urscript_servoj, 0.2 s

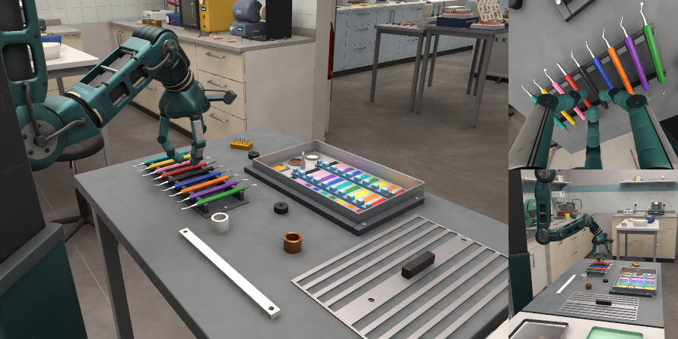R joints 25 -11 127 8 -77 168, 348 -110 65, 0 -1 -100, -98 22 0, 22, tips 0 -20 152, 17 10 152, -17 10 152. Torso joints 819. Base. Camera -418 -412 402, 89 19 -42, 20 -98 -2
servoj([0.4381, -0.1915, 2.2199, 0.1371, -1.3404, 2.9393])
rq_move(216)
set_thumb([0.000, -0.020, 0.152])
set_index([0.017, 0.010, 0.152])
set_middle([-0.017, 0.010, 0.152])
set_torso([0.819])
set_base([0.000, 0.000, 0.0000])

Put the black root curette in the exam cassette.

servoj([0.4346, -0.2043, 2.1890, 0.1487, -1.3059, 2.9253])
set_index([0.017, 0.009, 0.152])
set_middle([-0.017, 0.009, 0.152])
set_base([0.000, 0.000, -0.0002])
